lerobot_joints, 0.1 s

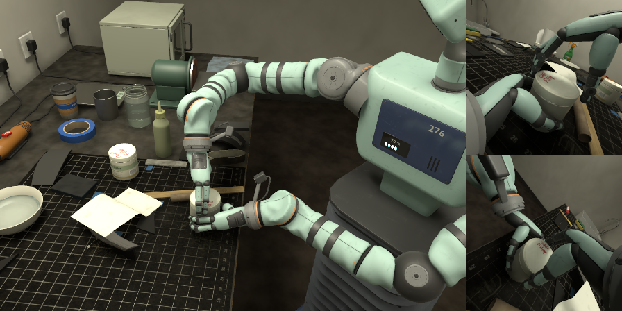R joints 31 74 -21 112 -110 74 140, 450 -286 77, 0 0 -100, 60 80 0, 78, tips 13 -6 105, 17 85 105, 4 85 105. L joints 58 -3 -69 75 0 -50 154, 450 -283 30, 10 -91 -41, -99 -11 0, 63, tips 13 -1 105, 18 -76 106, 3 -77 105. Torso joints 273. Camera 830 256 687, -53 -61 -59, -77 64 3
{"right_j1.pos": 30.7, "right_j2.pos": 73.8, "right_j3.pos": -21.2, "right_j4.pos": 112.0, "right_j5.pos": -110.4, "right_j6.pos": 73.8, "right_j7.pos": 140.5, "right_grip.pos": 97, "right_thumb_x.pos": 12.7, "right_thumb_y.pos": -5.7, "right_thumb_z.pos": 104.5, "right_index_x.pos": 17.4, "right_index_y.pos": 84.7, "right_index_z.pos": 105.1, "right_middle_x.pos": 3.6, "right_middle_y.pos": 84.8, "right_middle_z.pos": 105.4, "left_j1.pos": 57.8, "left_j2.pos": -3.1, "left_j3.pos": -69.0, "left_j4.pos": 74.9, "left_j5.pos": 0.2, "left_j6.pos": -49.6, "left_j7.pos": 153.8, "left_grip.pos": 78, "left_thumb_x.pos": 12.8, "left_thumb_y.pos": -0.6, "left_thumb_z.pos": 104.7, "left_index_x.pos": 18.1, "left_index_y.pos": -75.6, "left_index_z.pos": 105.8, "left_middle_x.pos": 3.4, "left_middle_y.pos": -76.8, "left_middle_z.pos": 105.0, "t1.pos": 273.3}

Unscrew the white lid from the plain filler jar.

{"right_j1.pos": 30.7, "right_j2.pos": 73.7, "right_j3.pos": -21.5, "right_j4.pos": 112.8, "right_j5.pos": -111.1, "right_j6.pos": 73.8, "right_j7.pos": 141.4, "right_grip.pos": 96, "right_thumb_x.pos": 13.1, "right_thumb_y.pos": -4.8, "right_thumb_z.pos": 104.6, "right_index_x.pos": 17.4, "right_index_y.pos": 84.7, "right_index_z.pos": 105.0, "right_middle_x.pos": 3.6, "right_middle_y.pos": 84.6, "right_middle_z.pos": 105.5, "left_j1.pos": 57.7, "left_j2.pos": -3.0, "left_j3.pos": -68.9, "left_j4.pos": 75.0, "left_j5.pos": 0.1, "left_j6.pos": -49.6, "left_j7.pos": 153.8, "left_grip.pos": 60, "left_thumb_x.pos": 14.5, "left_thumb_y.pos": -33.5, "left_thumb_z.pos": 101.1, "left_index_x.pos": 17.4, "left_index_y.pos": -55.6, "left_index_z.pos": 104.4, "left_middle_x.pos": 3.4, "left_middle_y.pos": -67.6, "left_middle_z.pos": 104.3, "t1.pos": 273.3}
